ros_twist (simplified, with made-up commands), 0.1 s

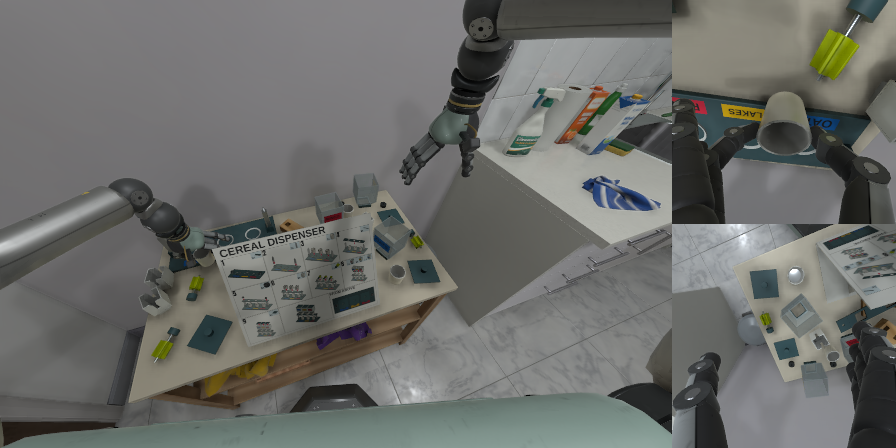R 572 -273 389, 0 0 -100, 0 100 0, 126, tips 0 -75 145, 23 74 147, 0 74 147, -23 74 147. L 584 416 86, 22 8 -97, -36 93 -1, 44, tips 0 32 145, 23 -89 140, 0 -30 147, -23 -86 141. Base. Head -3 48. Camera 134 -4 709, 66 -4 -75, -6 -100 0

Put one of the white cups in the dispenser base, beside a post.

right_twist: {linear: {x: 0.000, y: 0.000, z: 0.000}, angular: {x: 0.00, y: 0.00, z: 0.00}}
right_gripper: {position: 0.126}
right_thumb: {thumb_x: 0.000, thumb_y: 0.000, thumb_z: 0.000}
right_index: {index_x: 0.000, index_y: 0.000, index_z: 0.000}
right_middle: {middle_x: 0.000, middle_y: 0.000, middle_z: 0.000}
right_ring: {ring_x: 0.000, ring_y: 0.000, ring_z: 0.000}
left_twist: {linear: {x: 0.158, y: 0.151, z: 0.037}, angular: {x: 0.02, y: -0.02, z: 0.77}}
left_gripper: {position: 0.030}
left_thumb: {thumb_x: 0.000, thumb_y: 0.000, thumb_z: 0.000}
left_index: {index_x: 0.000, index_y: 0.000, index_z: 0.000}
left_middle: {middle_x: 0.000, middle_y: 0.000, middle_z: 0.000}
left_ring: {ring_x: 0.000, ring_y: 0.019, ring_z: 0.006}
cmd_vel: {linear: {x: 0.000, y: 0.000}, angular: {z: 0.00}}
head: {pan: 0.00, tilt: 0.00}
